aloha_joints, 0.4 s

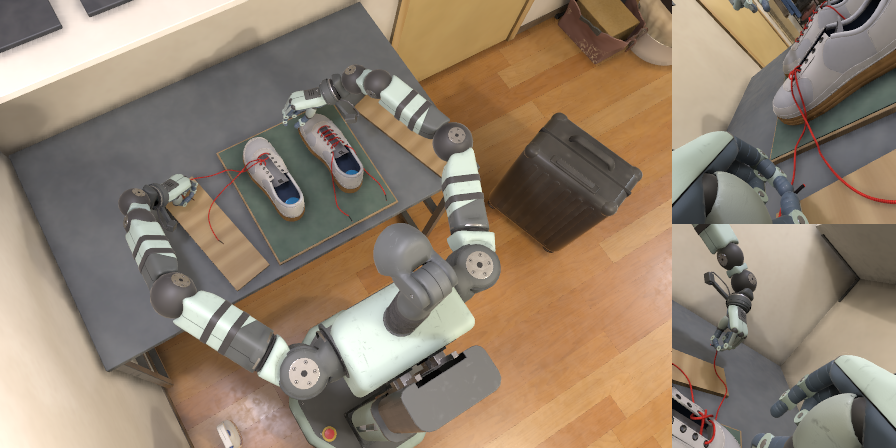R joints 97 31 84 57 33 -46 -97, 634 -77 959, -2 48 -88, 40 81 43, 9, tips 13 24 105, 13 54 105, 5 37 63, -8 34 56. L joints 104 34 39 54 0 -55 -81, 626 232 844, -6 -19 -98, -46 87 -14, 0, tips 15 -34 90, 16 -44 91, 6 -38 53, -9 -36 47. Torso joints 639. Base. Camera -30 280 2260, 27 -23 -94, -51 -86 6
[1.820, 0.591, 0.682, 0.947, 0.002, -0.960, -1.421, 0.00, 0.015, -0.034, 0.090, 0.016, -0.044, 0.091, 0.006, -0.038, 0.053, -0.009, -0.036, 0.047, 1.692, 0.538, 1.473, 0.998, 0.584, -0.807, -1.688, 0.11, 0.013, 0.024, 0.105, 0.013, 0.054, 0.105, 0.005, 0.037, 0.063, -0.008, 0.034, 0.056, 0.639, 0.000, 0.000, 0.000]

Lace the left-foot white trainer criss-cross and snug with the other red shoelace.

[1.779, 0.627, 0.901, 0.855, 0.034, -0.992, -1.184, 0.00, 0.015, -0.040, 0.086, 0.017, -0.037, 0.087, 0.006, -0.037, 0.053, -0.008, -0.036, 0.047, 1.578, 0.656, 1.722, 1.129, 0.621, -0.696, -1.542, 0.12, 0.013, 0.024, 0.105, 0.013, 0.055, 0.105, 0.005, 0.037, 0.063, -0.008, 0.034, 0.056, 0.639, 0.000, 0.000, 0.000]
